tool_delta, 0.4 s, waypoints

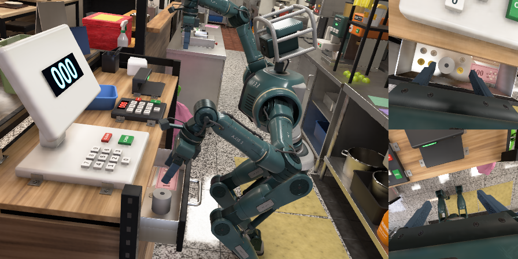R 3 306 1536, 0 100 0, 4 0 100, 110. L -12 531 832, -40 92 2, 3 -1 100, 80. Camera 1466, 5 43 90, 99 -12 0

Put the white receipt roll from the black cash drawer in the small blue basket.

R500500500 L483480568500504499500
